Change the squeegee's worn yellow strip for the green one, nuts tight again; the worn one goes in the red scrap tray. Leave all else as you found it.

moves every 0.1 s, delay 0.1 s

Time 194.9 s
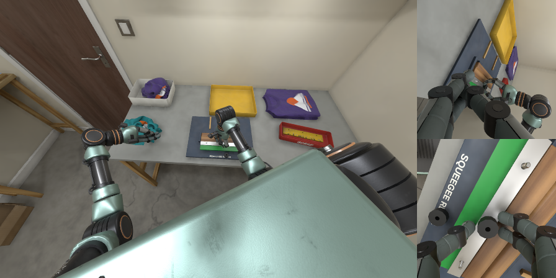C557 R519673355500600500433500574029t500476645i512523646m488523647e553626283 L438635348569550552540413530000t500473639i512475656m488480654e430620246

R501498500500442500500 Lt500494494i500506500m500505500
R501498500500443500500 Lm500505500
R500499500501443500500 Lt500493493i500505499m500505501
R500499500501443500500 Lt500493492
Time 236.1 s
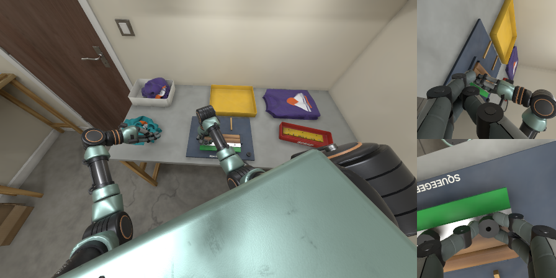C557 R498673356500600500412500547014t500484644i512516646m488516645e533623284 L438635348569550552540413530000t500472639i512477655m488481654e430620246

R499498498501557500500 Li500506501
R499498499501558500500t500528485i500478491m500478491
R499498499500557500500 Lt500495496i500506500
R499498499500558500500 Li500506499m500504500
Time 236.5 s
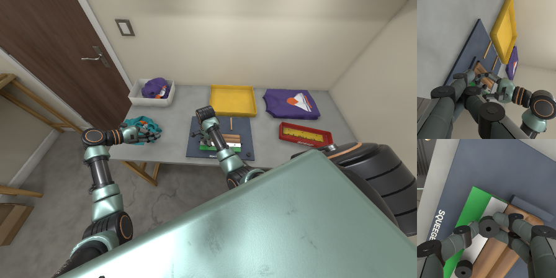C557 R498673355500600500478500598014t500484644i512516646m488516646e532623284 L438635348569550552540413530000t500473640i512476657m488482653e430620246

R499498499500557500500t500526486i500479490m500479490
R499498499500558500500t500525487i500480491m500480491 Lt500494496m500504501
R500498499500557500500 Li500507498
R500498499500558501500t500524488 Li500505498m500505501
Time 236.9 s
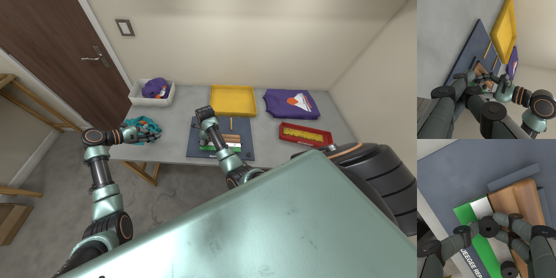C557 R497673355500600500549500587014t500484644i512516646m488516646e532623284 L438635348569550552540413530000t500473640i512477656m488481654e430620246

R500498500500557501500 Lt500496497i500505498m500505500
R500499500500558500500 Li500505499m500506499
R500499500500558500500 Li500505500
R500498500500558500500 Lt500495496i500505500
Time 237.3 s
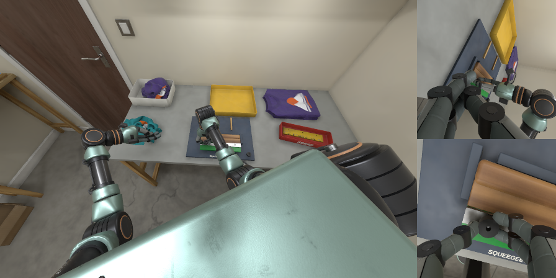C557 R497673356500600500598500519014t500484644i512516646m488516646e532623284 L438635348569550552540413530000t500473640i512478655m488480655e430620246

R501498500500558500500t500516493i500487495m500487495 Lt500494496i500505500m500505498
R501498500500558500500t500504499i500497499m500497499 Lt500493495i500505500
R501498499500552500500t500499500i500501500m500501500 Li500505501
R501499499500532500500t500498500i500502500m500502500 Lt500495496
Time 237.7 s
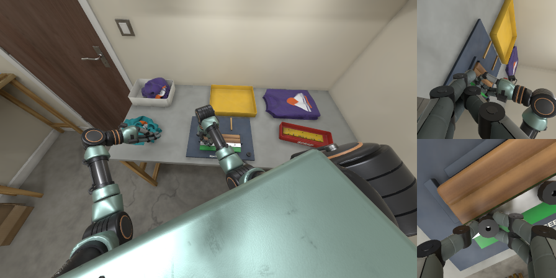C557 R497673356500600500579500439016t500483645i512517646m488516646e532623285 L438635348569550552540413530000t500473640i512477656m488481654e430620246

R500499499500511500500t500497500i500503500m500503500 Li500507499
Ri500503500m500503500 Li500505499
Rt500498500i500503500m500503500 Lt500493495
Rm500501500 Lt500494495i500505498m500504500
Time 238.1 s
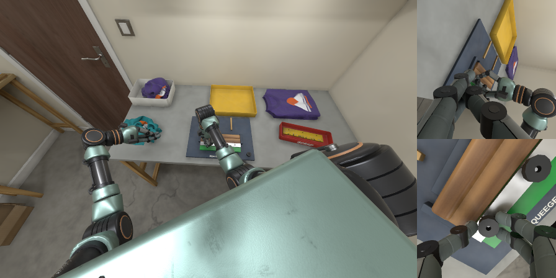C557 R497673356500600500559500419022t500480645i512520646m488520646e532623285 L438635348569550552540413530000t500473640i512476657m488482654e430620246

Lt500493496
R501500499t500499500i500501500m500501500 Li500507498m500505500
R501501499t500498500 Lt500494496i500505499
Rt500498500i500501500m500502500 Lt500496496i500506500m500506499
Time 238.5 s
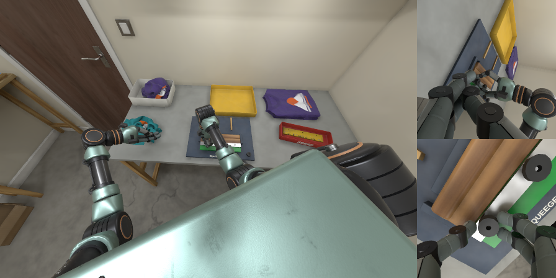C557 R497673356500600500559500419026t500478645i512522646m488521646e532623285 L438635348569550552540413530000t500473640i512478655m488481655e430620246

Rt500498500
Lt500495497
Lt500493496i500505500m500505498
R500499499500485500500
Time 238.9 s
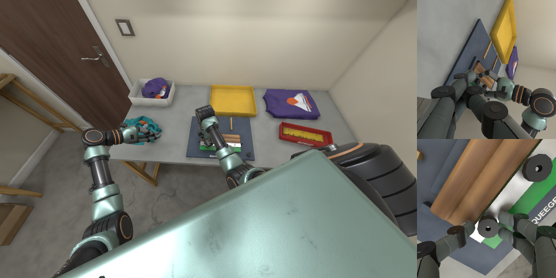C557 R497673356500600500559500419029t500476645i512522646m488523646e532623285 L438635348569550552540413530000t500473640i512478656m488482654e430620246

R500499499500462500500 Lt500494495i500505501
R500498498500448500500 Lt500495496
R500498498500444500500 Li500505499
R500499498500443501500 Lt500494494i500503499m500504500
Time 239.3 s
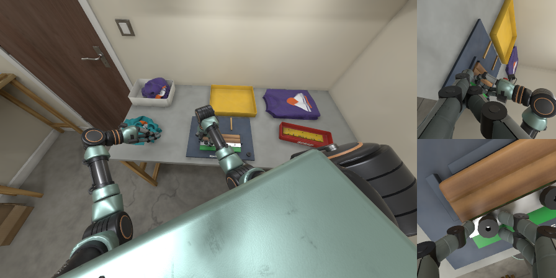C557 R497673356500600500593499464029t500476645i512522646m488523646e532623285 L438635348569550552540413530000t500474640i512474658m488482653e430620246

R500499498500443501500 Lt500493495i500506498
R501499498500442500500 Lt500493495i500507498
R501499498500442500500 Lm500504500
R501499499500443500500 Li500509497m500504501
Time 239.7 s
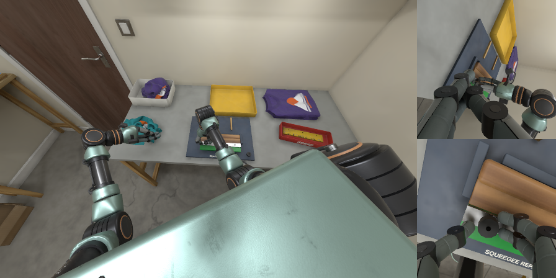C557 R497673355500600500583500556029t500476645i512522646m488523646e532623284 L438635348569550552540413530000t500473640i512477657m488481654e430620246

R501499499500442500500 Li500512496m500505500
R501499499500443500500 Li500508498
R501499499500442500500 Li500507499
R502499499500442501500 Li500506500m500505498
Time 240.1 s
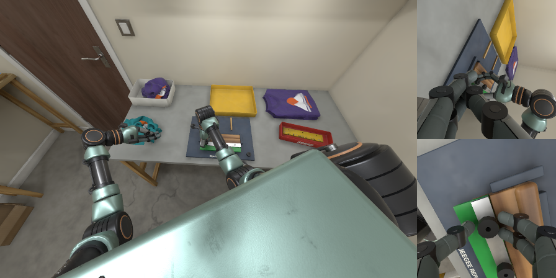C557 R498673355501600500512500599029t500476645i512522646m488523646e532623284 L438635348569550552540413530000t500474640i512479655m488481655e430620246

R502499499500442501500 Li500507500
R501499499500443500500 Li500507500
R501499500500442500500
R501498500500442500500 Lt500493495
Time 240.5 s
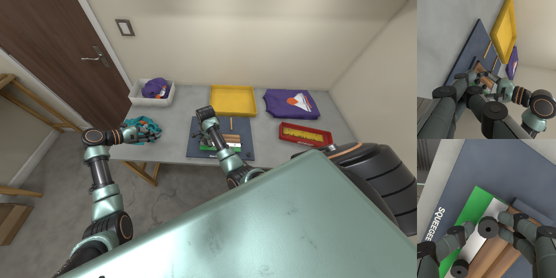C557 R498673355500600500433500574029t500476645i512522646m488523646e533623284 L438635348569550552540413530000t500474640i512478657m488482654e430620246

R501498500500442500500 Li500510498
R501499500500442500500
R501499500500442500500 Li500510497m500504500
R501499501501443500500 Lt500494495i500507498
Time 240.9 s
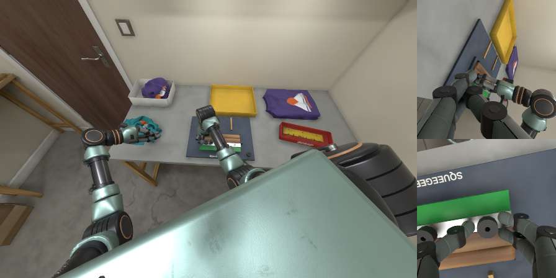C557 R498673356500600500400500499029t500476645i512522646m488523646e533623285 L438635348569550552540413530000t500474640i512479656m488482654e430620246

R500499501501442500500 Lt500493495
R500499500500443500500 Lt500494496
R500499499500442500500 Li500507499m500505499
R500499499500443500500 Lt500493495i500507500
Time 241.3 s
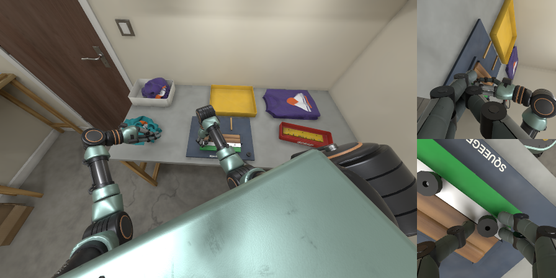C557 R498673356500600500428500431029t500476645i512522646m488523646e533623285 L438635348569550552540413530000t500473640i512479656m488481655e430620246

R499499500500443500500t500504500i500496500m500496500 Lt500494496m500505498
R499499500500443500500
R500499499500451500500t500504500i500496500 Lt500495496
R500499499500472500500t500504500i500495500m500496500 Li500510498
